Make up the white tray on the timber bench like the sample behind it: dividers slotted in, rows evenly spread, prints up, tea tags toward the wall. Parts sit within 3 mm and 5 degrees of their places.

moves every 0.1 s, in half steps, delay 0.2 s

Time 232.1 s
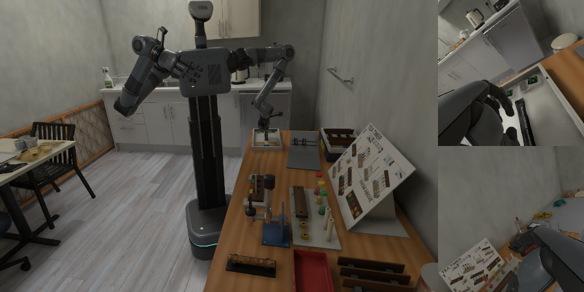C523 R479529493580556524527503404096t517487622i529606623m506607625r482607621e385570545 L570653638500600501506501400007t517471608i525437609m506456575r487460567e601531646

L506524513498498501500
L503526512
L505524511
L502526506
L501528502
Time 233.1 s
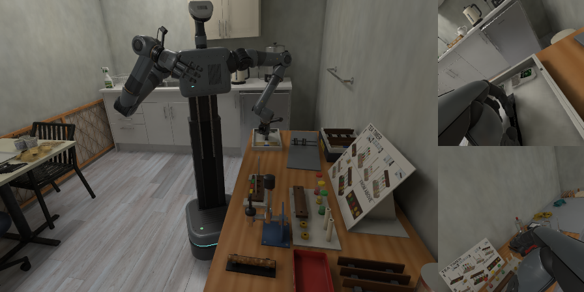C523 R479529493580556524527503404096t517487622i529606623m506607625r482607621e385570545 L572663640500600500507500400006t517470607i525438608m506456575r487460567e599541652

hold
L500502500
Li500498502
Lt500501501
hold
L498502496i500497502
L495502493
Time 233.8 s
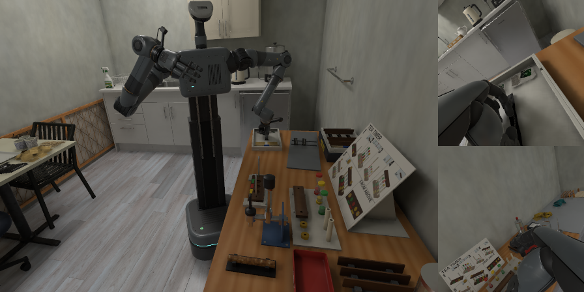C523 R478529493580555524527503404096t517487622i529606623m506607625r482607621e385570545 L572663640500600500507500400007t517470607i525438608m506456575r487460567e599541652

L495504493
L496504495t500501501
hold
L497502499
L497500499
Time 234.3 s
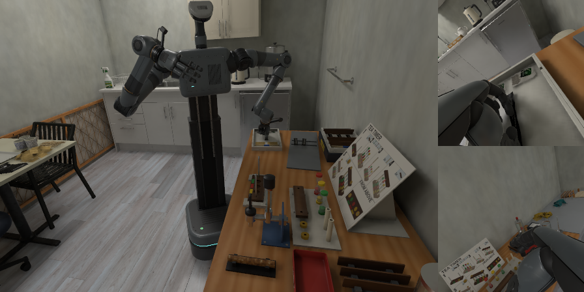C523 R479529493580555524527503404096t517487622i529606623m506607625r482607621e385570545 L571663639500600500507500400007t518470607i526436609m506456575r487460567e599542652

L497498499i500500501
L497494499
L500488500
L500476500i500501500
L500466500t500500499i500501499
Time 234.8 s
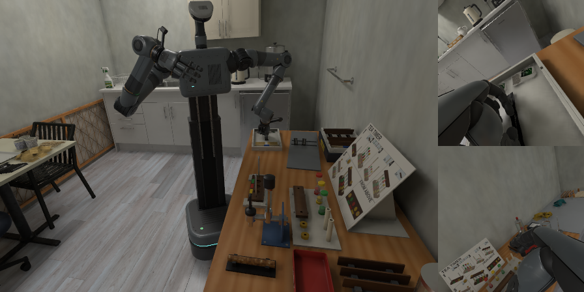C523 R479529493580556524527503404096t517487622i529606623m506607625r482607621e385570545 L571662639500600500507500400008t517471608i526436610m506456575r487460567e599540651

L500462500
L500466500
L499480498
hold
hold
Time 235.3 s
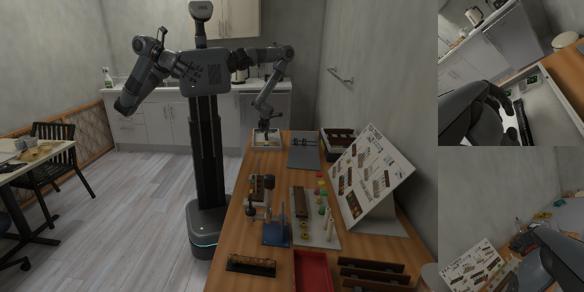C523 R479529493580556524527503404096t517487622i529606623m506607625r482607621e385570545 L571653639500600500507500400008t517471607i525437609m506456575r487460567e601530646

L501500502
hold
L500504500
L502528504
L506550508500498500500e484554539
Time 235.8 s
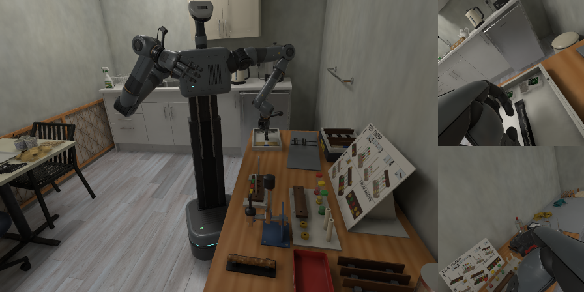C523 R479529493580556524527503404096t517487622i529606623m506607625r482607621e385570545 L571653639500600500507500400008t517471607i525437609m506456575r487460567e601531646

L506548508e484552533
L502532506
L500516500
hold
hold
